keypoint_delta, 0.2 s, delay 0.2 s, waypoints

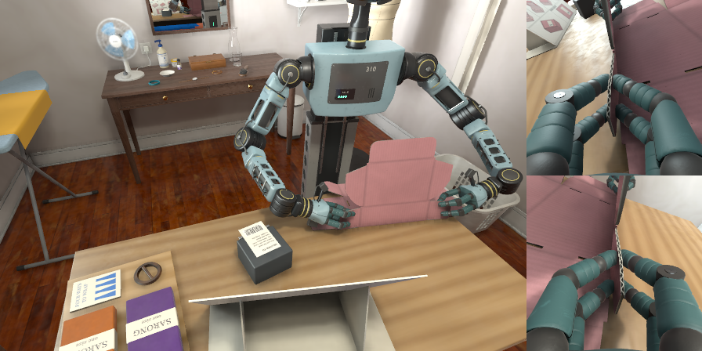R 256 697 711, 94 34 4, 17 -35 -92, 0, tips 19 -2 130, 19 10 131, -19 7 130, -19 -6 131. L 573 695 749, -92 33 -19, -6 35 93, 0, tips 19 4 130, 19 -9 132, -19 -6 130, -19 7 130. Base. Camera 1520, -1 60 80, 100 2 0

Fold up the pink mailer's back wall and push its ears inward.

R506490497484529515492521522t500517490i500465477m500472482r500531478 L496491496512531516502522522t500482489i500535476m500530480r500471480 B500501500
